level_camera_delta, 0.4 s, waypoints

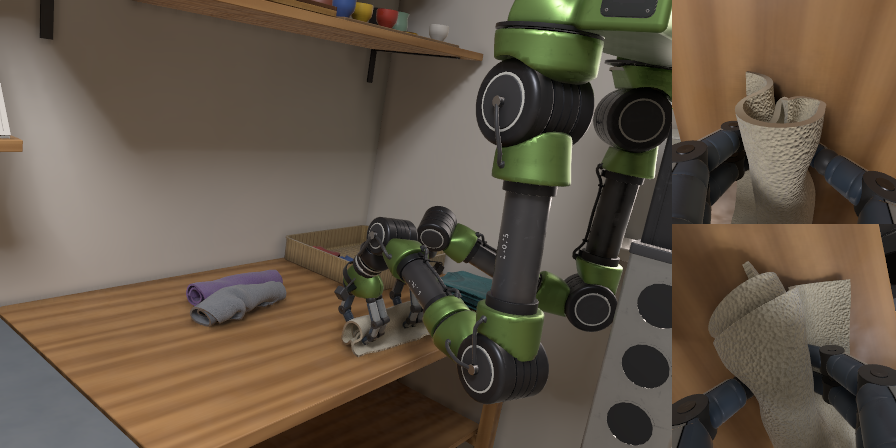R 227 506 1284, 5 100 -5, 49 -7 -87, 16, tips 0 -15 143, 12 17 146, -12 19 146. L 123 505 1168, 13 99 4, -73 7 67, 19, tips 0 18 144, 12 -18 146, -12 -19 146. Base. Camera 533, 3 23 97, 99 -13 0

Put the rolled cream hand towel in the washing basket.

R499471502501500501485t500505499i500496499m500494498 L498471502501500501484t500495499i500504499m500505499 B500500500
